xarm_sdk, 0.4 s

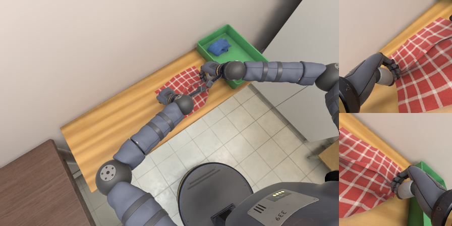R 614 -169 14, 1 0 -100, 100 8 1, 0, tips 15 41 123, 23 54 125, 6 53 123, -10 42 56, -22 42 51. L 590 40 14, 1 0 -100, -99 -11 0, 0, tips 16 -41 123, 24 -53 124, 6 -53 124, -10 -43 56, -22 -42 51. Base. Camera 303 191 751, 31 -16 -94, -48 -88 -1
right.set_servo_cartesian([613.7, -168.5, 14.1, 179.6, -0.1, 94.7])
right.set_gripper_position(0)
right.move_thumb(15.4, 41.0, 122.5)
right.move_index(22.6, 53.9, 124.6)
right.move_middle(5.5, 53.3, 123.4)
right.move_ring(-9.8, 42.5, 56.0)
right.move_little(-22.0, 42.1, 51.1)
left.set_servo_cartesian([589.8, 40.2, 13.6, -179.7, -0.3, -83.6])
left.set_gripper_position(0)
left.move_thumb(15.9, -41.0, 122.7)
left.move_index(24.4, -53.3, 124.2)
left.move_middle(5.6, -53.2, 123.6)
left.move_ring(-9.9, -42.7, 55.9)
left.move_little(-22.0, -41.6, 50.7)
base.move(0.0, 0.0, 0.0)

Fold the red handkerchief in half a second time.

right.set_servo_cartesian([614.0, -168.9, 14.2, 179.7, 0.0, 94.7])
right.move_thumb(18.0, 64.8, 111.9)
right.move_index(20.6, 41.0, 119.6)
right.move_middle(5.7, 42.2, 118.6)
right.move_ring(-10.0, 41.9, 56.5)
right.move_little(-21.5, 41.6, 51.4)
left.set_servo_cartesian([589.2, 40.2, 13.5, -179.9, -0.2, -83.5])
left.move_thumb(18.5, -64.0, 112.0)
left.move_index(21.1, -41.5, 119.2)
left.move_middle(5.8, -43.5, 118.5)
left.move_ring(-10.1, -42.6, 55.9)
left.move_little(-21.6, -41.6, 51.1)
